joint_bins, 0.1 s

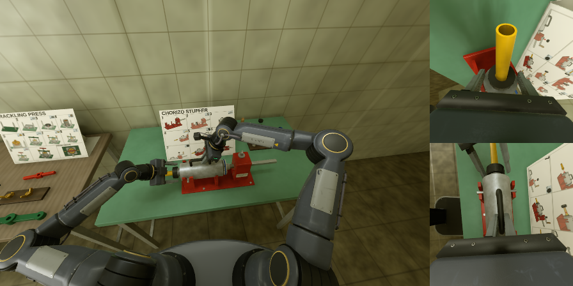R joints 18 59 66 94 120 -61 -34, 481 36 177, 7 43 -90, 99 11 13, 13. L joints 75 81 89 118 -84 53 -55, 464 182 101, 40 -60 -69, 89 9 44, 72. Torso joints 537. Base. Head -2 46. Camera 53 -1 732, 69 -2 -72, -3 -100 0

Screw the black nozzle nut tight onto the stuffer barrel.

128 128 128 128 128 128 128 1 120 120 126 125 130 135 139 168 128 128 128 128 128 128
